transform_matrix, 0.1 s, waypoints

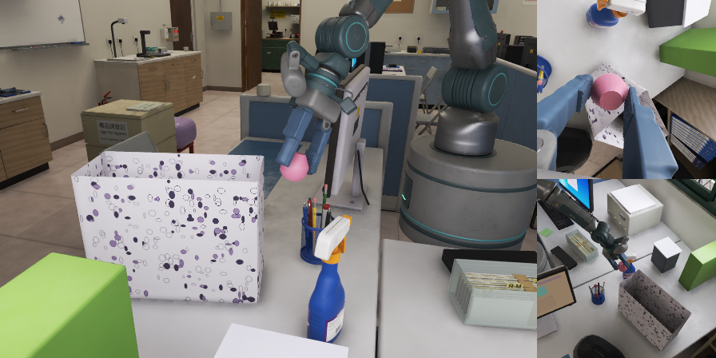R 427 500 298, 30 42 -86, 53 67 52, 52. Camera 272 1189 543, 25 -89 -37, -96 -27 1
matrix: -0.789 0.534 0.304 0.427 0.614 0.670 0.417 0.500 0.019 0.516 -0.856 0.298; gripper: 0.052

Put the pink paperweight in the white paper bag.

matrix: -0.752 0.551 0.362 0.503 0.660 0.635 0.401 0.511 -0.009 0.541 -0.841 0.360; gripper: 0.042
